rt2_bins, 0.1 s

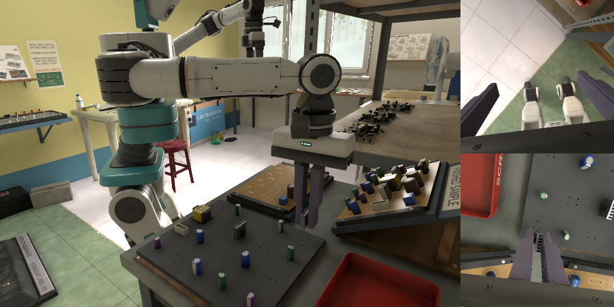R 374 -617 923, 0 0 -100, -70 71 0, 12. L 439 39 1119, 0 0 -100, 0 -100 0, 128. Base. Camera 170 -1041 1217, 14 93 -34, 99 -16 -4

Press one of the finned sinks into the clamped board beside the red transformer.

0 132 139 130 128 129 160 255 128 128 128 128 128 128 0 128 128 128
